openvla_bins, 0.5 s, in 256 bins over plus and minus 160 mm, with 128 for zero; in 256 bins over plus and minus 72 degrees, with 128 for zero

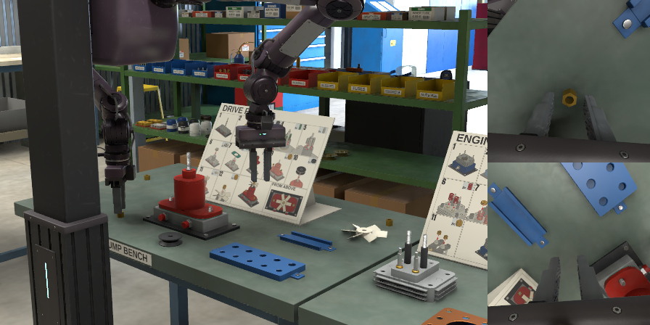R 40 33 1641, 0 97 23, -97 6 -22, 20. L -336 120 1865, 0 97 23, 3 -23 97, 35. Base. Camera 574, -1 -97 -23

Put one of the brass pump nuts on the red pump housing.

128 128 128 128 128 128 46 128 133 129 128 128 128 27 128 128 128
